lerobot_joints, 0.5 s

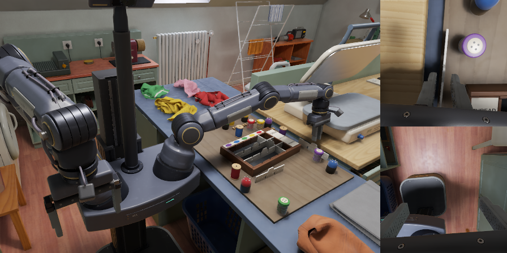R joints 6 1 17 97 -20 86 13, 371 -246 1136, 0 0 -100, 0 -100 0, 110. L joints 70 51 -20 24 22 85 -81, 251 813 944, 18 0 -98, -3 -100 -1, 22. Torso joints 514. Base. Camera 813 -304 1598, -71 49 -50, 55 84 4
{"right_j1.pos": 5.8, "right_j2.pos": 1.0, "right_j3.pos": 16.5, "right_j4.pos": 97.4, "right_j5.pos": -20.0, "right_j6.pos": 85.7, "right_j7.pos": 13.1, "right_grip.pos": 100, "left_j1.pos": 70.0, "left_j2.pos": 50.8, "left_j3.pos": -20.4, "left_j4.pos": 23.7, "left_j5.pos": 22.4, "left_j6.pos": 84.9, "left_j7.pos": -81.3, "left_grip.pos": 20, "t1.pos": 514.3, "forward.pos": 0.0, "left.pos": 0.0, "turn_left.pos": 0.0}

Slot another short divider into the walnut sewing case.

{"right_j1.pos": 5.7, "right_j2.pos": 1.1, "right_j3.pos": 16.5, "right_j4.pos": 97.4, "right_j5.pos": -20.0, "right_j6.pos": 85.7, "right_j7.pos": 13.1, "right_grip.pos": 100, "left_j1.pos": 69.9, "left_j2.pos": 52.6, "left_j3.pos": -19.9, "left_j4.pos": 27.6, "left_j5.pos": 22.4, "left_j6.pos": 79.4, "left_j7.pos": -82.7, "left_grip.pos": 20, "t1.pos": 514.3, "forward.pos": 0.1, "left.pos": -0.1, "turn_left.pos": 0.0}
